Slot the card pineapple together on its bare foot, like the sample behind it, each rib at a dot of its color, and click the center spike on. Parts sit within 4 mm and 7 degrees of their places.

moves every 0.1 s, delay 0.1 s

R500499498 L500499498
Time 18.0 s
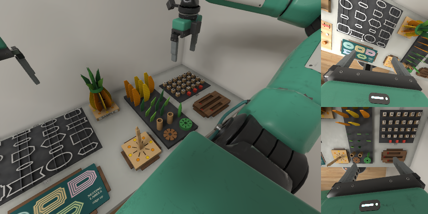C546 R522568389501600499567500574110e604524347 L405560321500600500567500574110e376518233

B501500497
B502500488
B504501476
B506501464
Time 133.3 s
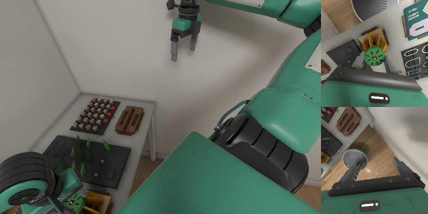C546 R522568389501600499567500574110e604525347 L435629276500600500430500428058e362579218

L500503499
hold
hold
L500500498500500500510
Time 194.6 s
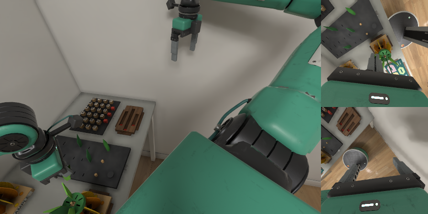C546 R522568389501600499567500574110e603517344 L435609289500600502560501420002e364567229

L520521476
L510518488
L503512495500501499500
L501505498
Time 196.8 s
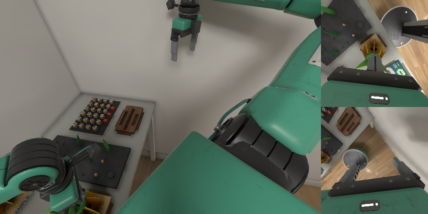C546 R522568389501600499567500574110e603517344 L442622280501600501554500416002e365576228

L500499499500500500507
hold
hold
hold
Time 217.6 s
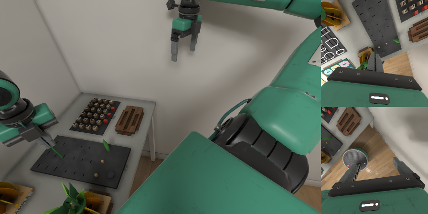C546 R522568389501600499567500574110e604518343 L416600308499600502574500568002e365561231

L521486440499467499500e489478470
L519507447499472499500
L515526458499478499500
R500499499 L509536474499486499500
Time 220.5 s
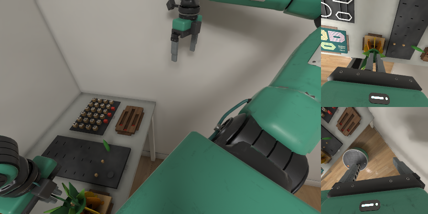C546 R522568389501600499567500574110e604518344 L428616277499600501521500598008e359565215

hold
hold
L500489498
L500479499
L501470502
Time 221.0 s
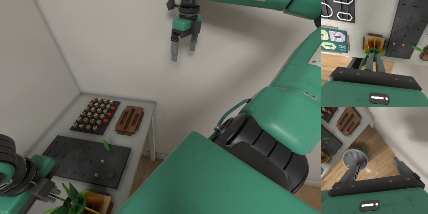C546 R522568389501600499567500574110e604518344 L428613277499600501521500598008e359564215

L502467508501501500500
L504477524500506500500
L507492541500511500500
L509509552500517500500e518504543
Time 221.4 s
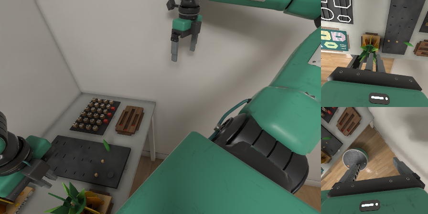C546 R522568389501600499567500574110e604518344 L428602283499600501525499597008e360557220

L509521556500522500518e520509543
L509529555501524500500e522513540
L509533553501526500500
L509535552501526500500
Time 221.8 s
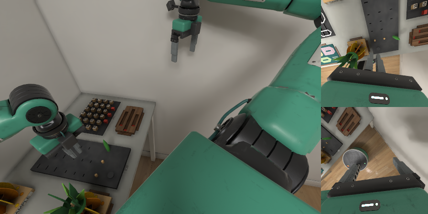C546 R522569389501600499567500574110e604518343 L433612309500600500557500582008e369561238

L509537550501523500500
L508538546501519500500
L506535539501514500500
L504527525501507500500
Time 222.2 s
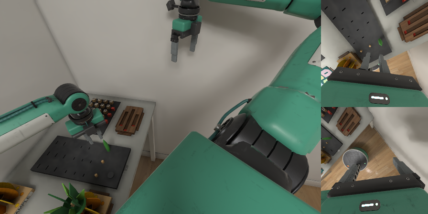C546 R522569388501600499567500574110e604518343 L436628331500600500580500560026e381569253

L502518513
L500509503
hold
L500500499
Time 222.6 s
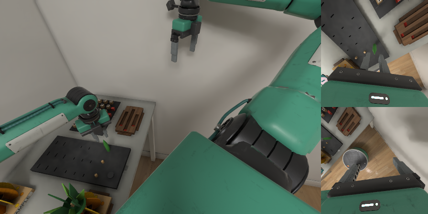C546 R522569388501600499567500574110e604518343 L437635336500600500582500557026e386574258

hold
L500501499
L500506499
L500513499
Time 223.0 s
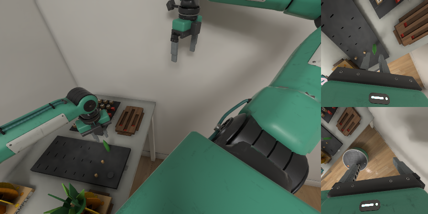C546 R522569388501600499567500574110e604518343 L437635337500600501582500557026e386574258

L501519499e503508501
L501523499
L500521499
L500517498
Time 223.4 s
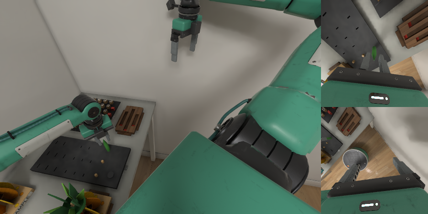C546 R522568388501600499567500574110e604518343 L437644337500600500582500557026e387578258

L500512498
L500506499
L500502499
hold
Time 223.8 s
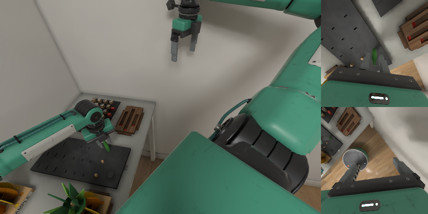C546 R522568388501600499567500574110e604518343 L437649337500600501582500557026e388581258

hold
L500499498501500500473
hold
hold
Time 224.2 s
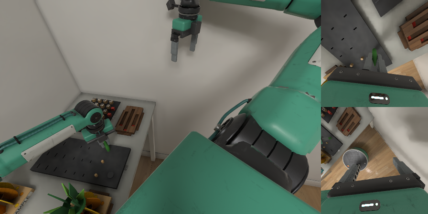C546 R522568388501600499567500574110e604518343 L437649337500600501582499557015e388581258

hold
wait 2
L500489499
L500477499
L500462497e497479503
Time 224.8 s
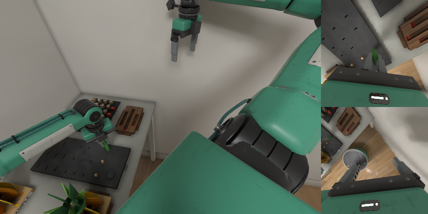C546 R522568388501600499567500574110e604518343 L437646337500600501582499557014e387580258

L500450495e495471502
L500441490
L499436485
L499436480499501500500
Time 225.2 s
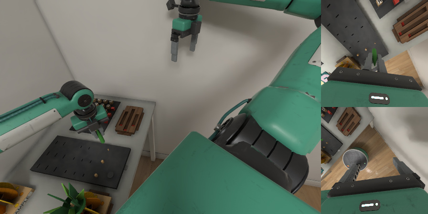C546 R522568388501600499567500574110e604518343 L437627335500600502582499557014e384569257

Re498500502 L499436476e490466490
L499439471e489467487
L499441467500500500500e487468482
L499446461e487472480
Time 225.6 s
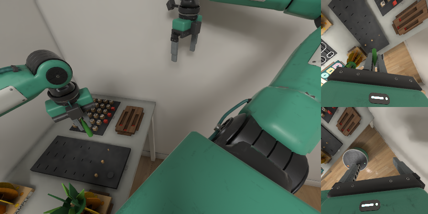C546 R522568388501600499567500574110e604518343 L437596323500600502582499557014e379555252

L498449456500501500500e486465474
L497454451e485462468
L498463445e484470464
L498482441
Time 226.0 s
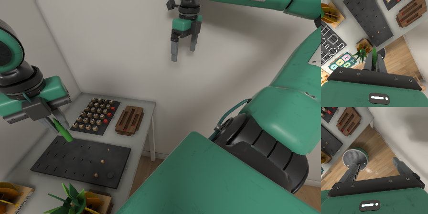C546 R522568388501600499567500574110e604518343 L436575304499600503583499556014e372539240

L498502440
L498528449
L498548461499501499500
L499560474
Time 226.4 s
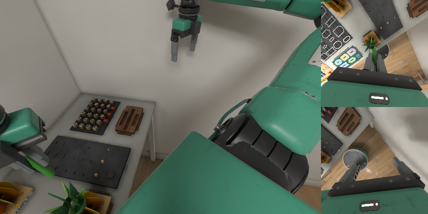C546 R522568389501600499567500574110e604518344 L435581281499600503583499556014e364539224

L500561485
L501553492
L501542495
L500527497
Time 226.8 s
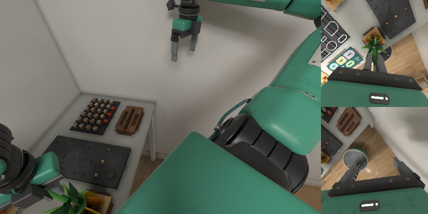C546 R522568389501600499567500574110e604518344 L435605276500600502583499555014e361554220

L500514498
hold
hold
L500499499
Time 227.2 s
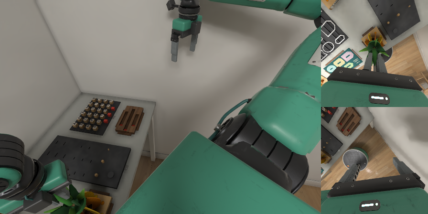C546 R522568389501600499567500574110e604518344 L435611276500600502584499555014e360560220

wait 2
L500500498
L500502498
L500504498
L500505499
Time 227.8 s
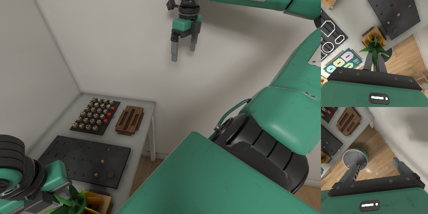C546 R522568389501600499567500574110e604518344 L435612275500600502583499555014e360560219

L500505499
L500505498
L500504498
hold
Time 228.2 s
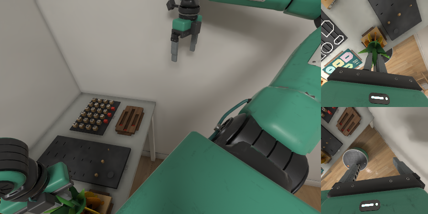C546 R522568389501600499567500574110e604518344 L435614275500600502583499555014e360561219

hold
L500500498
L500502499
L500505499
L500507499
L500508498
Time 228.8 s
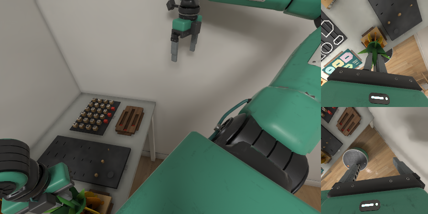C546 R522568389501600499567500574110e603518344 L435615276500600502583499555014e360562220

L500508498
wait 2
L500504498
L500500498500500500510
L500499498500500500507
hold
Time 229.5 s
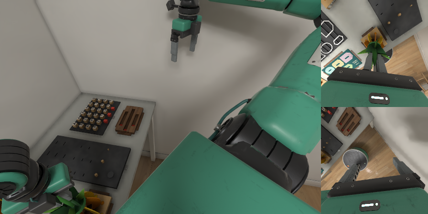C546 R522568389501600499567500574110e603518344 L435615276500600502583499555014e360562219

hold
hold
hold
hold
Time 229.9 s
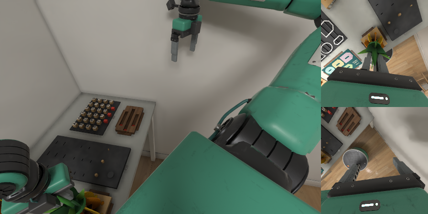C546 R522568389501600499567500574110e604518344 L435615275500600502583499555021e360562219

hold
L500491499
L500481499
L500472499e501480501
L501466498
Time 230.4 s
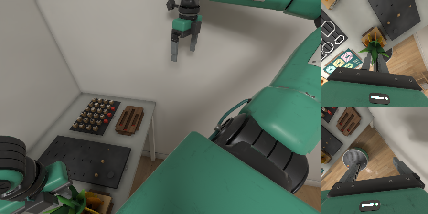C546 R522568389501600499567500574110e604518344 L435611276500600502583499555021e360560219

L503460496
L507458494
L515459489
L521464484500500500540
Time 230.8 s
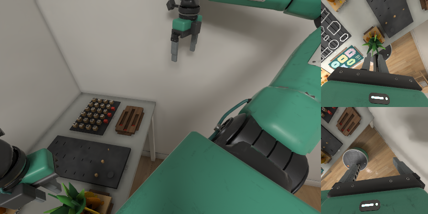C546 R522568389501600499567500574110e604518344 L436595274500600502584499555021e361549220

L519475485500500500540
L512485490500500500540
L505493494500500500540
L501498497500500500540
